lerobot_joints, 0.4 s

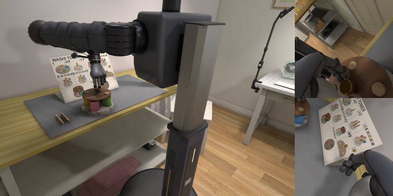R joints 63 60 -57 113 89 -67 -12, 495 -198 248, 0 0 -100, 52 86 0, 54, tips 15 12 125, 24 81 125, 7 82 126, -10 40 66, -22 40 59. L joints 90 36 -112 103 114 -93 -132, 382 188 134, 0 0 -100, 97 -26 0, 33, tips 15 -22 125, 24 -70 125, 7 -71 125, -10 -40 62, -22 -40 56. Torso joints 766. Base. Camera -491 569 550, 67 -59 -45, -64 -77 4
{"right_j1.pos": 63.3, "right_j2.pos": 60.4, "right_j3.pos": -57.3, "right_j4.pos": 112.5, "right_j5.pos": 88.7, "right_j6.pos": -66.9, "right_j7.pos": -12.2, "right_grip.pos": 56, "right_thumb_x.pos": 15.1, "right_thumb_y.pos": 12.1, "right_thumb_z.pos": 124.6, "right_index_x.pos": 24.1, "right_index_y.pos": 80.6, "right_index_z.pos": 125.3, "right_middle_x.pos": 6.8, "right_middle_y.pos": 81.8, "right_middle_z.pos": 125.5, "right_ring_x.pos": -10.0, "right_ring_y.pos": 40.4, "right_ring_z.pos": 66.0, "right_little_x.pos": -21.6, "right_little_y.pos": 39.6, "right_little_z.pos": 59.2, "left_j1.pos": 90.4, "left_j2.pos": 36.4, "left_j3.pos": -111.5, "left_j4.pos": 102.7, "left_j5.pos": 113.8, "left_j6.pos": -93.4, "left_j7.pos": -132.2, "left_grip.pos": 35, "left_thumb_x.pos": 15.1, "left_thumb_y.pos": -22.2, "left_thumb_z.pos": 124.6, "left_index_x.pos": 23.9, "left_index_y.pos": -70.4, "left_index_z.pos": 125.4, "left_middle_x.pos": 6.6, "left_middle_y.pos": -70.9, "left_middle_z.pos": 125.3, "left_ring_x.pos": -10.1, "left_ring_y.pos": -40.2, "left_ring_z.pos": 61.9, "left_little_x.pos": -22.0, "left_little_y.pos": -39.6, "left_little_z.pos": 55.7, "t1.pos": 765.5, "forward.pos": 0.0, "left.pos": 0.0, "turn_left.pos": 0.0}

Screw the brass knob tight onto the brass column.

{"right_j1.pos": 63.3, "right_j2.pos": 60.4, "right_j3.pos": -57.3, "right_j4.pos": 112.6, "right_j5.pos": 88.7, "right_j6.pos": -66.9, "right_j7.pos": -12.1, "right_grip.pos": 57, "right_thumb_x.pos": 15.2, "right_thumb_y.pos": 12.1, "right_thumb_z.pos": 124.6, "right_index_x.pos": 24.1, "right_index_y.pos": 80.2, "right_index_z.pos": 125.3, "right_middle_x.pos": 6.8, "right_middle_y.pos": 81.2, "right_middle_z.pos": 125.6, "right_ring_x.pos": -10.0, "right_ring_y.pos": 40.3, "right_ring_z.pos": 65.7, "right_little_x.pos": -21.4, "right_little_y.pos": 39.6, "right_little_z.pos": 59.3, "left_j1.pos": 89.0, "left_j2.pos": 49.1, "left_j3.pos": -109.8, "left_j4.pos": 104.2, "left_j5.pos": 122.6, "left_j6.pos": -75.4, "left_j7.pos": -104.0, "left_grip.pos": 35, "left_thumb_x.pos": 15.3, "left_thumb_y.pos": -22.2, "left_thumb_z.pos": 124.7, "left_index_x.pos": 23.9, "left_index_y.pos": -69.6, "left_index_z.pos": 125.4, "left_middle_x.pos": 6.5, "left_middle_y.pos": -70.7, "left_middle_z.pos": 125.3, "left_ring_x.pos": -10.0, "left_ring_y.pos": -40.5, "left_ring_z.pos": 65.8, "left_little_x.pos": -21.1, "left_little_y.pos": -39.7, "left_little_z.pos": 58.1, "t1.pos": 765.2, "forward.pos": -0.1, "left.pos": 0.0, "turn_left.pos": 0.0}
